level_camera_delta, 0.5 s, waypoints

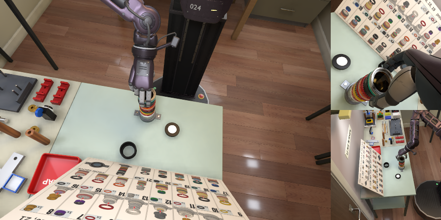R -20 468 293, 0 100 1, -9 1 -100, 61, tips 13 2 105, 20 76 106, 5 76 106, -8 34 55, -17 33 49. Base. Camera 621, 7 89 45, 100 -8 0

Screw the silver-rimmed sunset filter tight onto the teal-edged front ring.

R500499499499401500499t500500500i500501500m500500500r500500501l500500500
